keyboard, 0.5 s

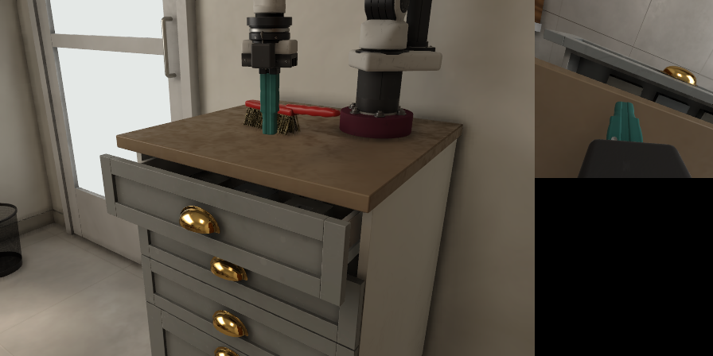R 5 169 708, 1 100 -1, -94 1 33, 0. Camera 393, 0 34 94, 100 -1 0

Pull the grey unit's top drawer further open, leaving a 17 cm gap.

> a90 f40 w58 e13
